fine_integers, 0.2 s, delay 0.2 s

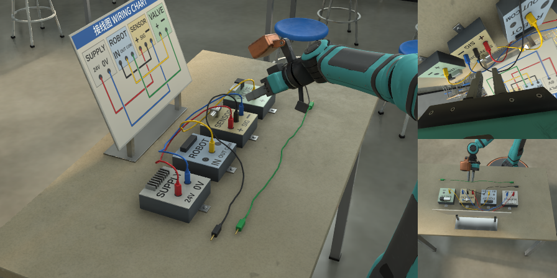R 504 -326 153, 79 -3 -62, 20 96 20, 22. Camera 40 865 835, 38 -75 -54, -89 -45 1
50352,-32608,15285,3323,22157,1211,2175

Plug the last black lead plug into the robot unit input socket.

48703,-24791,18980,6883,23699,1891,2175
